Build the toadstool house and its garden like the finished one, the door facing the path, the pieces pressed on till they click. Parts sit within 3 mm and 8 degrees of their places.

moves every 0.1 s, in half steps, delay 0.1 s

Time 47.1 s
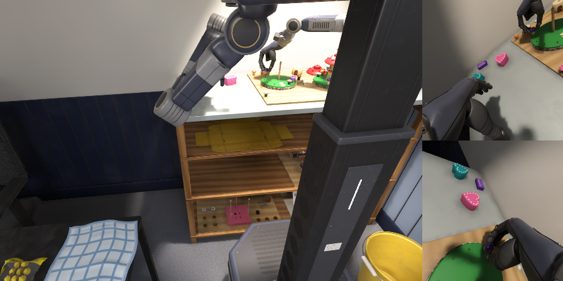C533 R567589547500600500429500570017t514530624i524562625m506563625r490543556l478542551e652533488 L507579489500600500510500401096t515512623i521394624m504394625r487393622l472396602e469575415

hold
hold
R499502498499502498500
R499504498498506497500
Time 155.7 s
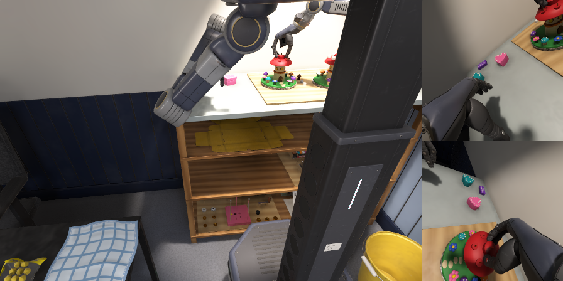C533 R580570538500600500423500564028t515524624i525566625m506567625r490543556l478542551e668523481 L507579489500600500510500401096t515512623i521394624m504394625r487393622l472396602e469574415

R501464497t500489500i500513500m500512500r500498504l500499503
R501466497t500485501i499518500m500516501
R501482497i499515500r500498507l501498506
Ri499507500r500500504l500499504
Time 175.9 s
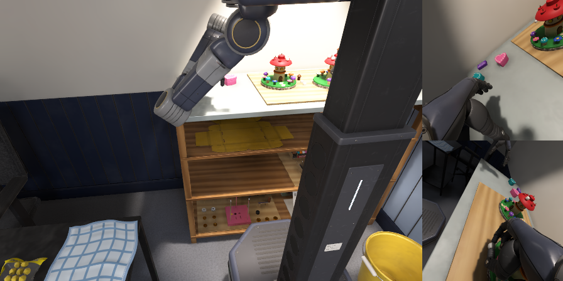C533 R636590504500600500403500524004t518533606i518559608m507544564r490542558l478541552e693552433 L507579489500600500510500401096t515512623i521394624m504394625r487393622l472396602e469575415

R408468524500508500500
R410468527501508502500e480478572
R414468533501510502500
R413468535501510502500
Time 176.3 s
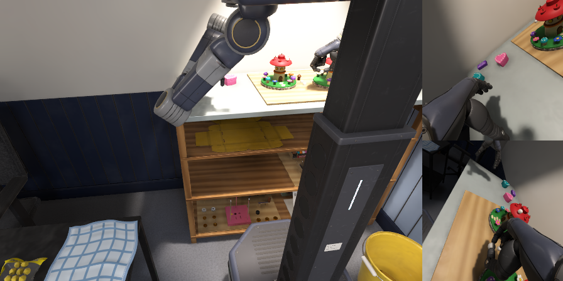C533 R616583510500600499405500530004t518533606i518559608m507545564r490542558l478541552e689548448 L507579489500600500510500401096t515512623i521394624m504394625r487393622l472396602e469575415

R414468537500510500500
R416468540502510499500e455468577
R417468545503510501500e448464574
R420470543501508502500e444468568
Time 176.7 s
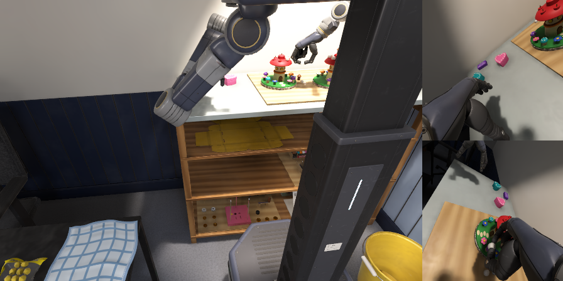C533 R596576519501600499407501537004t518533606i518559608m507545564r490542558l478541552e681542466 L507579489500600500510500401096t515512623i521394624m504394625r487393622l472396602e469575415

R428472540501508502500
R443478533501508502500
R462488522
R480496510
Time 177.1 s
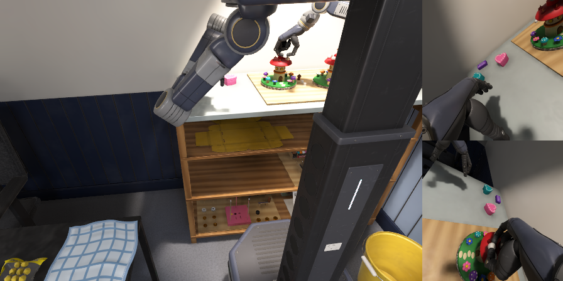C533 R580570529500600499410500543004t518533606i518559608m507545564r490542558l478541552e669536479 L507579489500600500510500401096t515512623i521394624m504394625r487393622l472396602e469575415

hold
hold
hold
hold
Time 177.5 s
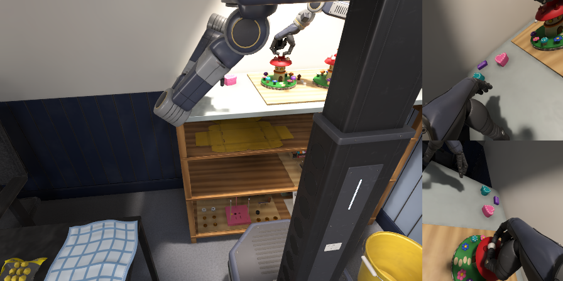C533 R578570530500600500410500543004t518533606i518559608m507545564r490542558l478541552e666535481 L507579489500600500510500401096t515512623i521394624m504394625r487393622l472396602e469575415

hold
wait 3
R502504499499502503500
R503508501496502505500
R503512501495500508500
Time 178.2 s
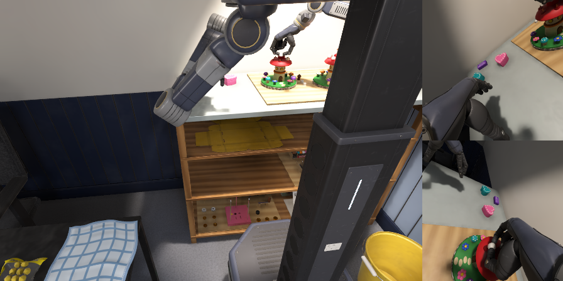C533 R578570530499600500410499544004t518533606i518559608m507545564r490542558l478541552e667536480 L507579489500600500510500401096t515512623i521394624m504394625r487393622l472396602e469575415

R502514499497500507500
R502514499498500504500
R501514497i501496498r500501499
R499508498t500501500i500499500r500500499
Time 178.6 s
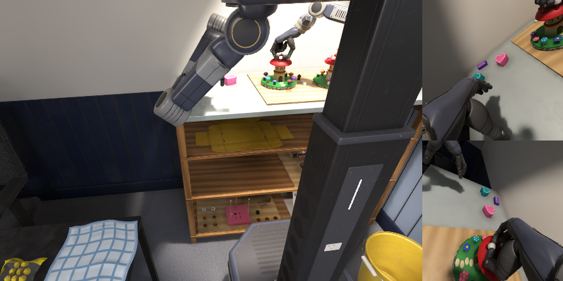C533 R578574531494600497410496544004t518533606i518559608m507545564r490542558l478541552e667540479 L507579489500600500510500401096t515512623i521394624m504394625r487393622l472396602e469575415

Rt500499500i500501500r500499500
Rt500497500i500502500r500499501
Rt500496500i500503499
Rt500496500i500504500
